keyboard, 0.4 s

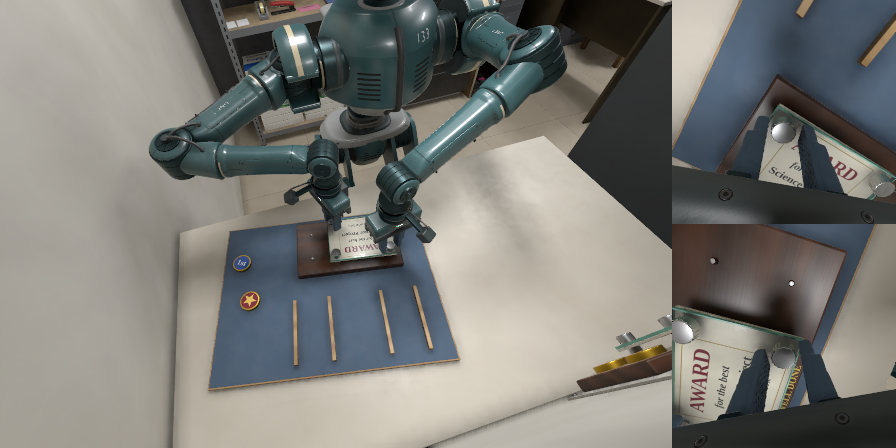R -59 617 458, 0 100 0, -56 0 83, 30. L 78 616 381, 0 100 0, -90 0 -43, 30. Base. Camera 685, -7 81 59, 100 8 0

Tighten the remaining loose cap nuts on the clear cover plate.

R> q48 L> q48
